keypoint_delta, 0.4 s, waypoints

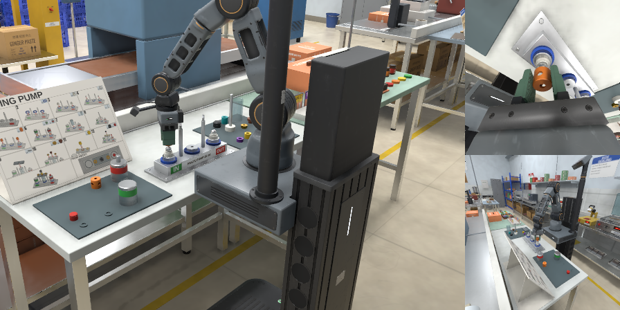R -184 618 1420, 0 100 0, -26 0 97, 29. Base. Camera 730, 2 43 90, 100 -4 0

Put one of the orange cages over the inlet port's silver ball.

R500516501500500504502501495 B500500500
